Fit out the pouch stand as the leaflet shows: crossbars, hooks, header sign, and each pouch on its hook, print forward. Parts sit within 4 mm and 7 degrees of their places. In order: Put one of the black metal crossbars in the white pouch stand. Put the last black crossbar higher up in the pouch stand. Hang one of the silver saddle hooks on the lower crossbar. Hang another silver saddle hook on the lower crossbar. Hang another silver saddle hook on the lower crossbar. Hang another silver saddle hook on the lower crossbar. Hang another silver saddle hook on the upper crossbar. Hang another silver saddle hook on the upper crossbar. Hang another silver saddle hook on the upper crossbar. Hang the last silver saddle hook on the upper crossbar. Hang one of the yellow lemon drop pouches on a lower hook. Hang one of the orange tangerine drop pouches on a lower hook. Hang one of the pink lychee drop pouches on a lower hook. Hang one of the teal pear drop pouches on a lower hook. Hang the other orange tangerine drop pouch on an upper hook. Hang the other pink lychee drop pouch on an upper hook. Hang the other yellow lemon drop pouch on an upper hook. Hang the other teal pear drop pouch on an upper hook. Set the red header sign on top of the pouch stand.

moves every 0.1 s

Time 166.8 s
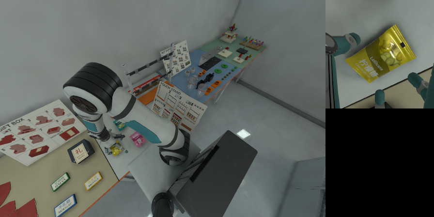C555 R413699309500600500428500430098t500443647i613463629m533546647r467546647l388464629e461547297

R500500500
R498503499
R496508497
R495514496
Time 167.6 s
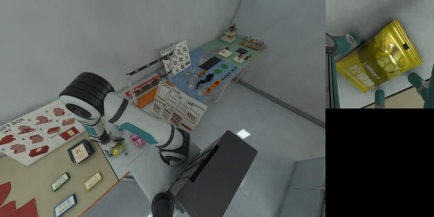C555 R410709307500600500428500430098t500443647i613463629m533546647r467546647l388464629e454554298

R501505500t500502500m499499500r501499500
R501502500t500505500m497496500r503496500
Rt500508500m495493500r505493500
Rt500510500m494491500r506491500
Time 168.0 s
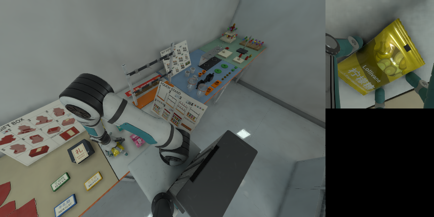C555 R410711307500600500428500430086t500449647i613463629m530541647r470541647l388464629e452555298

Rt500502500m499499500r501499500
Rt500504499i497501502m498498499r502498499l502501502
Rt500504499i496501503m498497499r502498499l504501504
R501494500i495501504l505501504
R501487501500501500500m499498500r501498500
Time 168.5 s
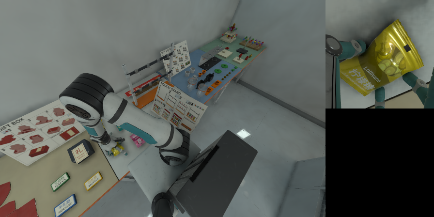C555 R410710307500600500428500430077t500454646i609464632m527538646r473538646l390464632e453555298

R504475503500502499500i498501502
R508466508499504498500t500502500i498501502m499499500r501498500l501501501
R518461521498510494500l501501501
R527461535497517490500m499498500
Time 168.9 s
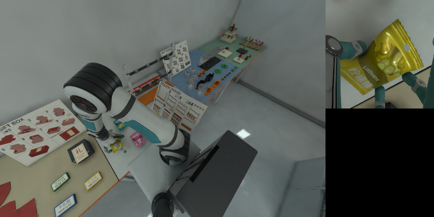C555 R414697311504600498423502436074t500456647i606465635m527537646r473537646l394465634e462547299

R534464543497520488500t500502500m499498500
R537467545497522488500r501498500
R538469546497522489500m499498500
R538469547497522490500t500502499
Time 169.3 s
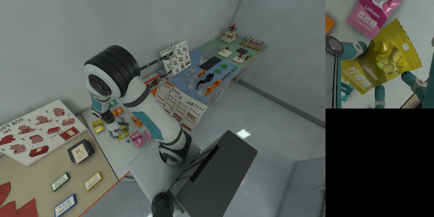C555 R429683330518598490408513463072t500457647i606466635m526536646r474536646l394466635e474541306

R539470547497523491500m499498500r501498500
R539470546498523492500
R539470546499523493500
R540470546500523494500
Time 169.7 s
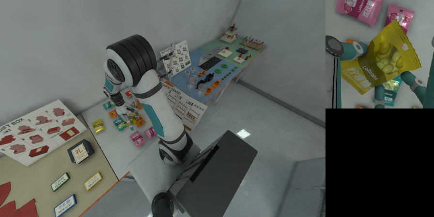C555 R445670349523595479403522495070t500458646i606466635m526535646r474535646l394466635e484538313

R540470546501523495500m499499500
R540470546502523497500
R541470545503523498500
R541470545504523498500
